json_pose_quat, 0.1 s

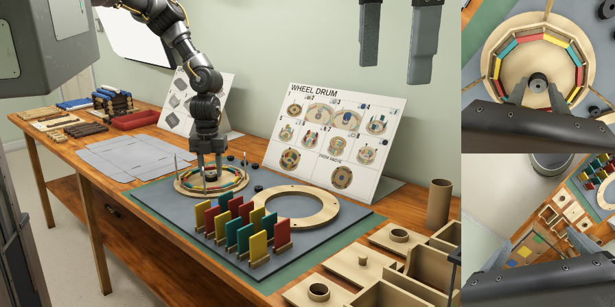R 540 -285 472, 0 0 -100, 0 100 0, 110. L 348 465 43, 0 0 -100, 94 -34 0, 44. Base. Camera 319 -732 552, 7 93 -35, 99 -10 -6
{"right": {"position": [0.540, -0.285, 0.472], "rotation": [0.000, 0.000, -1.000, 0.000], "gripper": 0.110}, "left": {"position": [0.348, 0.465, 0.043], "rotation": [0.001, -0.819, -0.573, 0.000], "gripper": 0.044}, "base": [0.000, 0.000, 0.000]}

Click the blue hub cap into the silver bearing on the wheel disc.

{"right": {"position": [0.540, -0.284, 0.472]}, "left": {"position": [0.348, 0.465, 0.045]}}
